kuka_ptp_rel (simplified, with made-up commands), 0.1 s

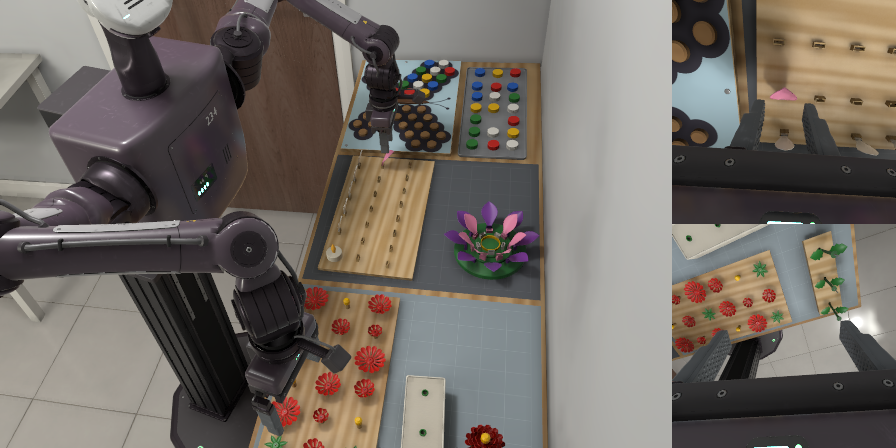R joints -23 135 28 111 -71 37 138, 441 -307 378, 0 0 -100, 0 -100 0, 110. L joints 73 108 -105 108 -58 -4 98, 245 528 98, 0 0 -100, 17 -98 0, 38. Torso joints 795. Base. Camera 756 -654 1191, -35 59 -73, 91 40 -11

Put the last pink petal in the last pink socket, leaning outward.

R: PTP_REL {A1 0.04, A2 -0.03, A3 -0.01, A4 0.05, A5 -0.01, A6 -0.01, A7 0.01}
L: PTP_REL {A1 -0.17, A2 -0.24, A3 -0.27, A4 -0.18, A5 0.38, A6 -0.02, A7 0.12}
